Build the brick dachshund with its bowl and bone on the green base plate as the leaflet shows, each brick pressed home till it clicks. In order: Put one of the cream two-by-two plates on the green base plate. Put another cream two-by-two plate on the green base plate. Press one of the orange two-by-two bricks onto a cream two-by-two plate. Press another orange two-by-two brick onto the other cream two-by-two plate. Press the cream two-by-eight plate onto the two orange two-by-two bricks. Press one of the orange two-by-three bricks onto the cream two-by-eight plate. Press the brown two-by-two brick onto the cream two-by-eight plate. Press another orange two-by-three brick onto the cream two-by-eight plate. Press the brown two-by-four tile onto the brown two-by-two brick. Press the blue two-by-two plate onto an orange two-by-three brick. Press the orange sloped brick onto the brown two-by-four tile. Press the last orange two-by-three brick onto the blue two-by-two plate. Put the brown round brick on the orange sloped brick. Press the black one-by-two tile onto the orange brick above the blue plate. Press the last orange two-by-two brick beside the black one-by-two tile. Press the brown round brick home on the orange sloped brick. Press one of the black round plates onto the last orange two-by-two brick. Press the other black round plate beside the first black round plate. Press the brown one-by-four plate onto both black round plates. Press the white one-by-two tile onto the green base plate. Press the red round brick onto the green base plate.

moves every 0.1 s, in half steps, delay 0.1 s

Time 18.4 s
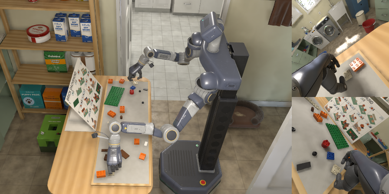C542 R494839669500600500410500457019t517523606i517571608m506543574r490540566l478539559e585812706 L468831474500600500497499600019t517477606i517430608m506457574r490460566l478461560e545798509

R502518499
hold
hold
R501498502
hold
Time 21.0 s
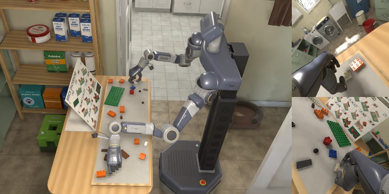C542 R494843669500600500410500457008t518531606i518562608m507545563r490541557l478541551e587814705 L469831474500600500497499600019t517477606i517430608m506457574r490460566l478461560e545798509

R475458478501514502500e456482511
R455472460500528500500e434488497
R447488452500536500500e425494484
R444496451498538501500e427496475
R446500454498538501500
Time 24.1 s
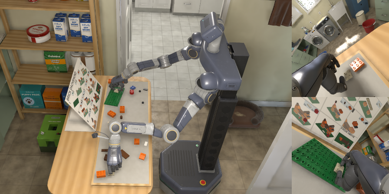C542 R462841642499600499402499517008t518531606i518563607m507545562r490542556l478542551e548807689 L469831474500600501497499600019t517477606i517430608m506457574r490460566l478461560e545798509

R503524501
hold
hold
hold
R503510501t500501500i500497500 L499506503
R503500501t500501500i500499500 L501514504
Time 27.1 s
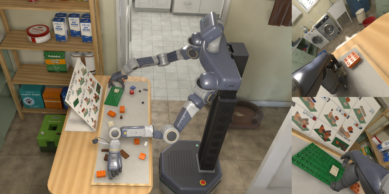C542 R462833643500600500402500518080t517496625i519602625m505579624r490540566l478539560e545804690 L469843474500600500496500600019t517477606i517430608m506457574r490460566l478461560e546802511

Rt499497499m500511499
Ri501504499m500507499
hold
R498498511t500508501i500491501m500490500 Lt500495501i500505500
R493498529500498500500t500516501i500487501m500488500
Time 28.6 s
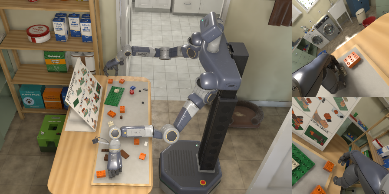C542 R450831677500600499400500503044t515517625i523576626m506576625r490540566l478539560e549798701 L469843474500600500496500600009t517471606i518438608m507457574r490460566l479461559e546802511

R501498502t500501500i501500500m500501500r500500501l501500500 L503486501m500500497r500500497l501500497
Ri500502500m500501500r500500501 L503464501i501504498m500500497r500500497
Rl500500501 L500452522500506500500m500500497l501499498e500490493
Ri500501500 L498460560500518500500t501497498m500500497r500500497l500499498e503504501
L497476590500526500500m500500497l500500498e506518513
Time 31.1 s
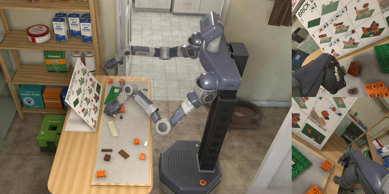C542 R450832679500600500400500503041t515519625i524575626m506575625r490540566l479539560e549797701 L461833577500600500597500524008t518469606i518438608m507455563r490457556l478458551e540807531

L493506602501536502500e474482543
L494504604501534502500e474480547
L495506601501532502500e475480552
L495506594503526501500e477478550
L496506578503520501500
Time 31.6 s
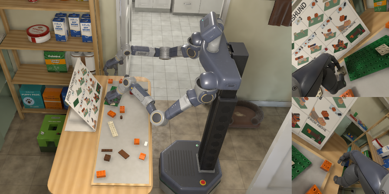C542 R450832679500600500400500503041t515519625i524575626m506575625r490540566l479539560e549797701 L458835605500600499600500491008t518469606i518438608m507455563r490457556l478458551e533802542

L497510556501514502500
L499520530500508500500
L501518512
hold
hold
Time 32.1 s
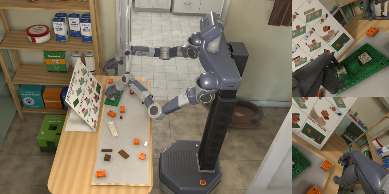C542 R450832679500600500400500503041t515519625i524575626m506575625r490540566l479539560e549798701 L457839619501600499598499479008t518469606i518438608m507455563r490457556l478458551e530799551

hold
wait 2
R502498496 L502500496
hold
R502496496 L502498496
hold
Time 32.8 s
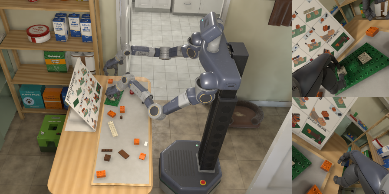C542 R450832678500600500400500503041t515519625i524575626m506575625r490540566l479539560e549798701 L457840619500600500598500480008t518469606i518438608m507455563r490457556l478458551e530799550

hold
R503498498 L503500493501504504500
L502500492502506506500
L502502492501506504500
L501502494t499497498i501505497
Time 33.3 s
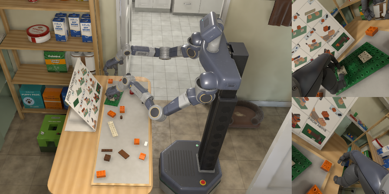C542 R450831678500600500400500503041t515519625i524575626m506575625r490540566l479539560e549798701 L457840617498600500597502477008t518469606i518438608m507455563r490457556l478458551e531801549

L501504497
L502504499
hold
L504502499
hold
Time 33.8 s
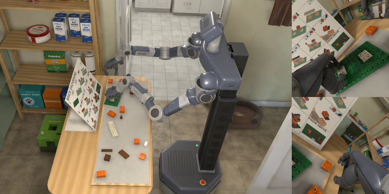C542 R450831678500600500400500503041t515519625i524575626m506575625r490540566l479539560e549798701 L457841617497600500597503476008t518469606i518437608m507455563r490457556l478458551e531801548

hold
L502504499
L502508499
L503514498
L502520499
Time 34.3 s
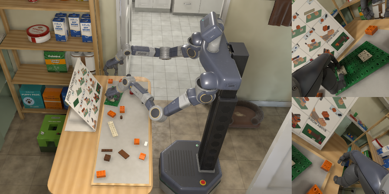C542 R450831678500600500400500503041t515519625i524575626m506575625r490540566l479539560e549798701 L457841617497600500597503476008t518469606i518437607m507455563r490457556l478458551e532801548

L502524499
L502522499500500500500
L501524497
hold
hold
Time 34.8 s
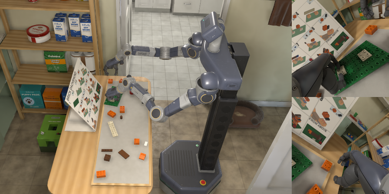C542 R450831678500600500400500503041t515519625i524575626m506575625r490540566l479539560e549797701 L457842617496600501597504476008t518469605i518437607m507455563r490457556l478458551e532802548

R498498480 L501510497t500499500i500503500
R498496458 L502500499t500500501i500501500
R500498451 L502498499t500502500i500499500
R504500456 L502494496t500503500i500497500
R503500473 L506478491t500505500i500495500
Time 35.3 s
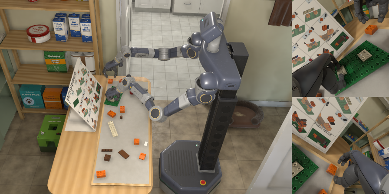C542 R449831670500600500400500503041t515519625i524575626m506575625r490540566l479539560e547798699 L457842617497600500597503476009t518470605i518436607m507455563r490457556l478458551e532802548

R504498488 L513460481t499505500i499495500m500501503r500502502l500501502
L528468449500498500500t499504500i499496500m500502507r500501504l500501503e511508456
L541486418502494499500t499502501m500502507r500503504l501502506e529526433
L548496401501494497500t500501501i500499501m500500507r500501506l501501503
L550498397499494498500m500500505r500500504l501502503
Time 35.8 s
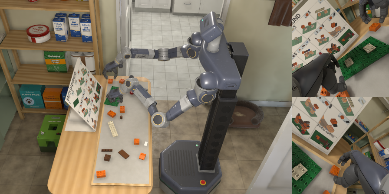C542 R449831668500600500400500503041t515519625i524575626m506575625r490540566l479539560e546798698 L463836605497600501598503479018t517476606i517430607m507457570r490460560l478460555e535805539

L552498396499492498500r500500504l501501503
R503498501 L553498397499492498500e566534444
L551498399499492498500r500500502l500500502e569530449
L551500399499490498500e574530459
L550500397501490497500r500500501l500500501
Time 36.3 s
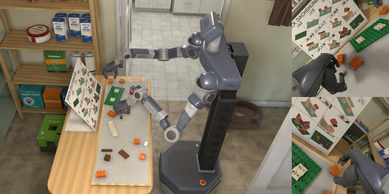C542 R450831668500600500400500503041t515519625i524575626m506575625r490540566l479539560e546798698 L477835577497600500599503486018t517476606i517430608m507457574r490460565l479461559e553815523

L550498397501492497500
L551498399499492498500
L551500399499492498500e575520492
L551500399498492497500e570516495
L549498402499492498500e564514504
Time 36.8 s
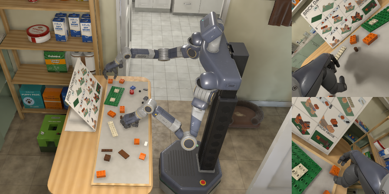C542 R450831668500600500400500503041t515519625i524575626m506575625r490540566l479539560e546798698 L490835549499600501600501494018t517476606i517430608m507457574r490460566l479461560e576823518

L544498413499494498500
L540500424499496498500
L533502438
L522504455500498500500
L513504476
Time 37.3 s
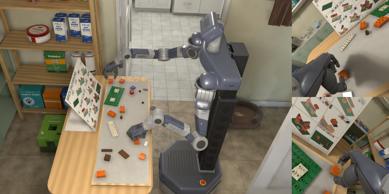C542 R450831668500600500400500503041t515519625i524575626m506575625r490540566l479539560e546798698 L501835529499600500600501498018t517476606i517430608m507457574r490460566l479461560e590827521

hold
hold
hold
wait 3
L501500502
hold
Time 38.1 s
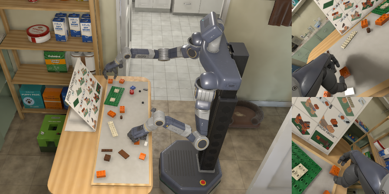C542 R450831668500600500400500503041t515519625i524575626m506575625r490540566l479539560e546798698 L501836527499600500600501499018t517476606i517430608m507457574r490460566l479461560e592827522

hold
hold
R499512503
R498524504
R499530503
R499528503
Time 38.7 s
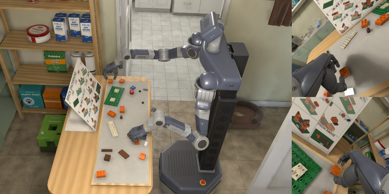C542 R449834668500600500400500503041t515519625i524575626m506575625r490540566l479539560e547799697 L501836527499600500600501499018t517476606i517430608m507457574r490460566l479461560e592827522

R501520502
R503512501
R503506501
hold
hold
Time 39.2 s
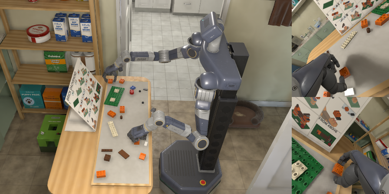C542 R449839669500600500400500503041t515519625i524575626m506575625r490540566l479539560e548801696 L501836527499600500600501499018t517476606i517430608m507457574r490460566l479461560e592827522

hold
hold
hold
R501498502
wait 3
Rt500506500i500495500m500495500
hold
Rt500505500i500494500m500495500
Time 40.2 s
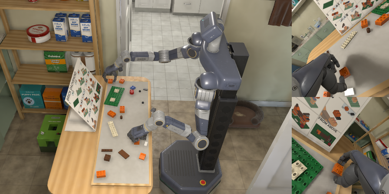C542 R449839669500600500400500503039t515520625i524574626m506574625r490540566l479539560e548801696 L501836527499600500600501499018t517476606i517430608m507457574r490460566l479461560e592827522

Rt500505500i500494500m500495500
Rt500505500i500494500m500495500
Rt500502500i500499500m500499500
R503498501t501508498i499497499m500498499r500500499l500500499
Rt501515496i499494498m500495498r500500497l500500497
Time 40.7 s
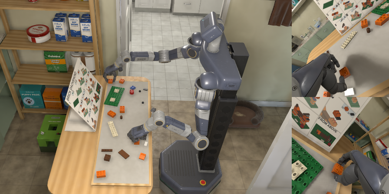C542 R449839669500600500400500503029t515524625i524568626m506568626r490540566l479539560e548801696 L501836527499600500600501499018t517476606i517430608m507457574r490460566l479461560e592827522

Rt502518495i499491498m500492497l501500497
Ri499491497r500500497
R502486499t501517495i499489497m500490497r500500497l501501498e496490505
R502464499l501500498e491482508
R511454480501504502500r500500497l500500498e491486504
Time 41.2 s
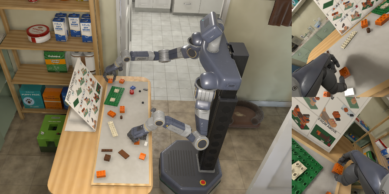C542 R449837669500600500400500503027t515526624i524567625m507568625r490540561l479540556e547800697 L501836527499600500600501499018t517476606i517430608m507457574r490460566l479461560e592827522

R528462446500510500500e492498491
R542476420500514500500t502518495i498491498m499492497r500501497l500500498e491508480
R545490410500518500500e488512472
R541498415500516500500r500501498l500501498
R536502429500514500500
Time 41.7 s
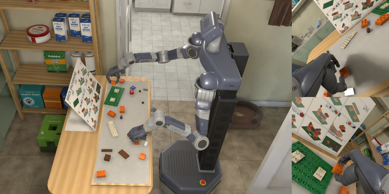C542 R457830652499600500401499514027t515526624i523567626m506568625r490541558l479540553e545801694 L501836527499600500600501499018t517476606i517430608m507457574r490460566l479461560e592827522

R528508449500510500500
R517518469r499501499l500501499
R508518487
R505510497501500497500
hold
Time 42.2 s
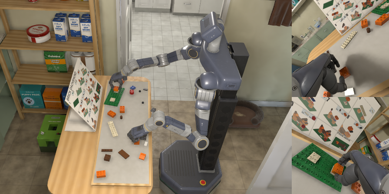C542 R462834642499600500402499520027t515526624i523567626m506568625r490542556l478541551e544804688 L501836527499600500600501499018t517476606i517430608m507457574r490460566l479461560e592827522

R501498502500500500500
hold
R501500502
R502502503
R502502506
R502502503
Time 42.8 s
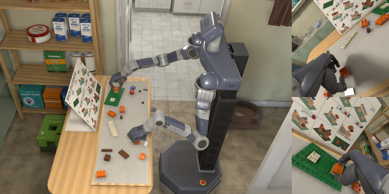C542 R462834642500600500402500520027t515526624i523567626m506568625r490542556l478541551e544804688 L501836527499600500600501499018t517476606i517430608m507457574r490460566l479461560e592827522

R501504502
R503506501
R503504501
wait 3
R502504499t502521494i499489497m500490496r500501500
R503506501t503528491i499485496m500487495
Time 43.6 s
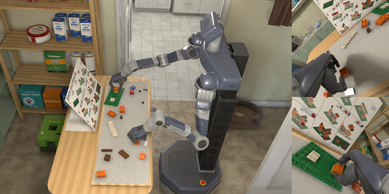C542 R462835643500600500402500520027t515526624i523567626m506568625r490542556l478541551e545805688 L501836527499600500600501499018t517476606i517430608m507457574r490460566l479461560e592827522

R503512501t503529490
R502520499m499486495
R502522499
R503522501m499487495
hold
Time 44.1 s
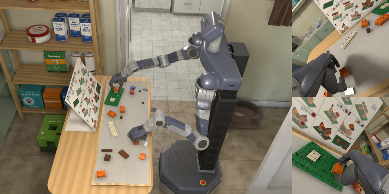C542 R462836643499600500402499520026t515526624i524566626m506567625r490543556l478541551e545805688 L502836527499600500600501499018t517476606i517430608m507457574r490460566l479461560e592827522

R503522501
hold
hold
R503510501t501515496i499493498m500493498e498498504 L498506501
R503500501t500500501i500499500m500499500e495494503 L498514501499500498500
R503498501t500499500i500501500m500501500e498496501 L499516503
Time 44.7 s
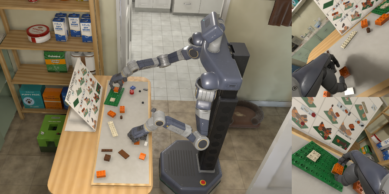C542 R462836643499600500402499520026t515526624i524567626m506567625r490543556l478541551e545805688 L501836527499600500600501499018t517476606i517430608m507457574r490460566l479461560e592828523

R504496499t500498500i500503500m500503500 L501514502
R504480499t500498499i500504500m500504500 L503510501
R503464501t500494500i500508500m500507500r500499502l500499501 L504506499
R503456501t500495500i500506500m500505500r500498504l501497503 L503502501500498500500
R503460501t500497500r500499503l501498505
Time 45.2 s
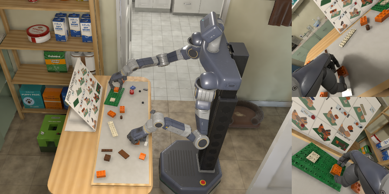C542 R462833643500600500402500520036t515521624i524572626m506572625r490542557l478541551e544803689 L501840527500600500600500499018t517476606i517430608m507457574r490460566l479461560e593828525

R502474499r500497504
Ri499500500r500499505
Rl500500502
Rr500501503
Rl500500502
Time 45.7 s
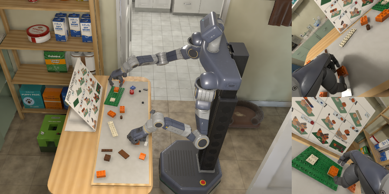C542 R462827642500600500402500520042t515518624i524576626m506575625r490540564l479539557e542801689 L501840527500600500600500499018t517476606i517430608m507457574r490460566l479461560e593829526

hold
R501500502r500500501l501500502
hold
R501500502
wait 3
R520498508 Lt501495500i501505500
R539498514500496500500e526512523
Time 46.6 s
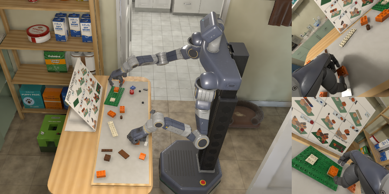C542 R462827643500600500402500520042t515518624i523576626m506575625r490540566l479539560e542801689 L501840527500600500600500499018t517476606i517430608m507457574r490460566l479461560e593829526

R559500522500488500500e546520534 Li500505500
R574500529500482500500e562528537 Lt500500499i500502498
R582500533500480500500e574534536 Lt500497498i501504497m500500498r500500498l500500498
R582502533500480500500e579532533 Lt500496498i501505497m500500497r500500497l501500497
R574508529500482500500e576528525 Lt500495498m500500497r500500497
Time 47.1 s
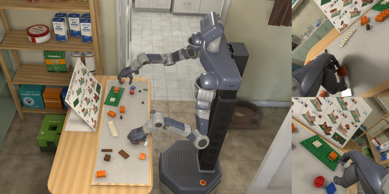C542 R480828650499600500400499507042t515518624i523576626m506575625r490540566l479539560e556808697 L501840527500600500600500499015t517475606i518433607m507457572r490460565l479461558e593829526

R563514524499486498500 Lm500500497r500500497l501499497
R549516517499490498500 Lm500500497r500500497
R534516513500494500500 Lm500500497r500500497l500500498
R517510507 Lm500500497r500500497l500500498
L502496499
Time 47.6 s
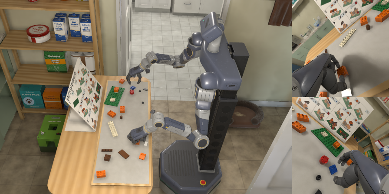C542 R493831655499600500400499497042t515518624i523576626m506575625r490540566l479539560e574815700 L501840527500600500600500499015t517475607i517432608m507457568r490460560l479460554e593829525

R502500499 L503476501m500500497r500499497l500499498
L500456507
L484458536500502500500e461478454
L468470569500504500500m500499498r499499499l500499499e445476460
L460486589500506500500e434480475
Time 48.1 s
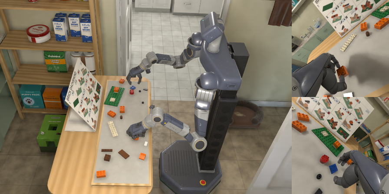C542 R494831655499600500400499497042t515518624i523576626m506575625r490540566l479539560e575815700 L498833532500600500600500498015t517475607i517432608m507457564r490459557l479459552e588826519

L457496596501506502500e430482487
L455498597501506502500i501505499m500499500r500498499e426480498
L455498597501506502500e421476506
L455498597500506500500
L455498597500508500500
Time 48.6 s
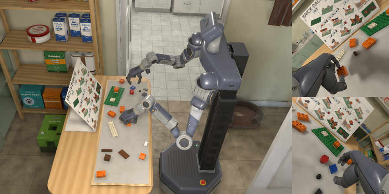C542 R493832655499600500400499497042t515518624i523576626m506575625r490540566l479539560e575815700 L486832559500600500600500493016t517474606i518432608m507455563r490457556l478459551e569820516

L455498597501508502500
L456500599501508502500
L455498597501508502500e428466540
L455498597501506502500e430462546
L455498597501506502500e436462555
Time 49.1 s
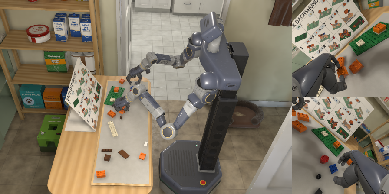C542 R493832655499600500400499497042t515518624i523576626m506575625r490540566l479539560e575815700 L473832585501600500599499486016t517474606i518432608m507455563r490457556l478459551e547812525

L457498596501506502500e443462562
L457498593501506502500e449462567
L458498587501506502500e458462569
L465500576501504502500e466466563
L472504561
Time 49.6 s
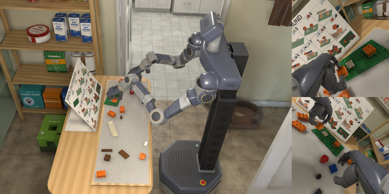C542 R493832655499600500400499497042t515518624i523576626m506575625r490540566l479539560e575815700 L461831611501600500598499480016t517474606i518432608m507455563r490457556l478459551e532801542

L482514537501502502500
L490520517
L498514504
L502504499
hold
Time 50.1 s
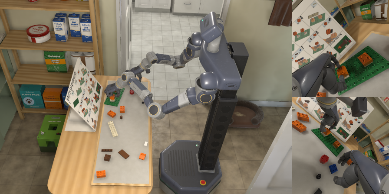C542 R493832655499600500400499497042t515518624i523576626m506575625r490540566l479539560e575815700 L457835619500600500598500479016t517474606i518432608m507455563r490457556l478459551e529798550

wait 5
R503498498
L503498498
hold
hold
L501500494
L502500492500502500500
L503500493
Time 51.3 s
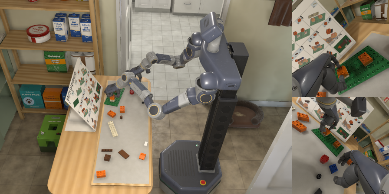C542 R494832655499600500400499497042t515518624i523576626m506575625r490540566l479539560e575815700 L457835618500600500598500479016t517474606i518432608m507455563r490457556l478459551e529798550

L504500495
L502502496
L502504496
L502504499
hold
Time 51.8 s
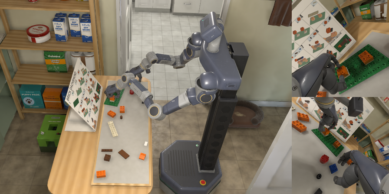C542 R494832655499600500400499497042t515518624i523576626m506575625r490540566l479539560e575815700 L457836617500600500598500479016t517474606i518432608m507455563r490457556l478459551e530799549

hold
hold
L503498498
L503496498
hold
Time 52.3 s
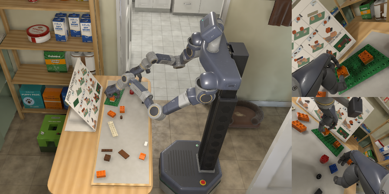C542 R493832655499600500400499497042t515518624i523576626m506575625r490540566l479539560e575815700 L457836617500600500598500479016t517474606i518432608m507455563r490457556l478459551e530799549

Lt499496499i500506497
L501500497
L501504497
L502504499
hold
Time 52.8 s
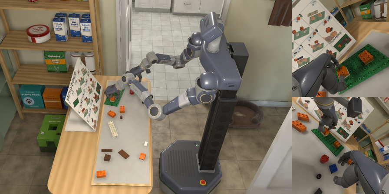C542 R494831655499600500400499497042t515518624i523576626m506575625r490540566l479539560e575815700 L457836617500600500598500479016t517475607i517433608m507455563r490457556l478459551e530799549

hold
hold
L502504499
L502508499
L503512498
L503518498
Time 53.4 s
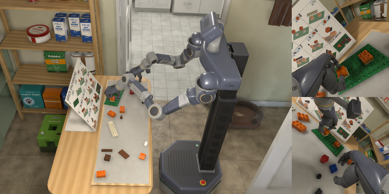C542 R494831655499600500400499497042t515518624i523576626m506575625r490540566l479539560e575815700 L457837617500600500598500479016t516475607i517432607m507455563r490457556l478459551e530799549

L503522498
L501520497
L502518496
hold
hold
